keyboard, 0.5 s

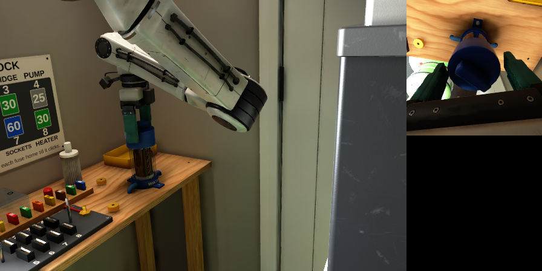R -181 257 897, 0 100 0, 18 0 98, 94. Base. Camera 405, -2 29 96, 100 5 0

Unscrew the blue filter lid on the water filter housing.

> r1 x26
